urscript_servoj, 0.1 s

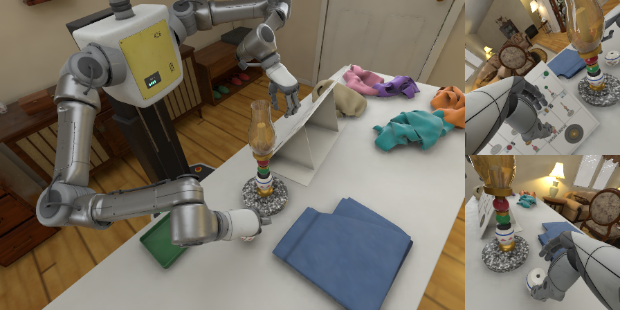R joints 31 54 -25 98 86 -65 1, 636 -289 880, -23 34 -91, 82 57 0, 63, tips 12 12 134, 26 91 135, 7 91 135, -11 44 71. L joints 75 56 -78 131 46 -74 81, 586 84 1005, 0 0 -100, -96 29 0, 38, tips 14 -24 134, 26 -77 135, 7 -78 135, -11 -44 71. Torso joints 724. Camera 848 -564 1492, -44 56 -70, 85 51 -12
servoj([0.5379, 0.9391, -0.4297, 1.7051, 1.4972, -1.1401, 0.0195]) # right
rq_move(101) # right
set_thumb([0.012, 0.012, 0.134]) # right
set_index([0.026, 0.091, 0.135]) # right
set_middle([0.007, 0.091, 0.135]) # right
set_ring([-0.011, 0.044, 0.071]) # right
servoj([1.3128, 0.9790, -1.3600, 2.2835, 0.7997, -1.2869, 1.4126]) # left
rq_move(161) # left
set_thumb([0.014, -0.024, 0.134]) # left
set_index([0.026, -0.077, 0.135]) # left
set_middle([0.007, -0.078, 0.135]) # left
set_ring([-0.011, -0.044, 0.071]) # left
set_torso([0.724])

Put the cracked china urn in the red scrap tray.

servoj([0.5334, 0.9357, -0.4315, 1.7003, 1.4952, -1.1364, 0.0129]) # right
rq_move(100) # right
set_thumb([0.012, 0.011, 0.134]) # right
set_ring([-0.011, 0.044, 0.070]) # right
servoj([1.3120, 0.9779, -1.3607, 2.2833, 0.7983, -1.2872, 1.4134]) # left
rq_move(160) # left
set_thumb([0.014, -0.023, 0.134]) # left
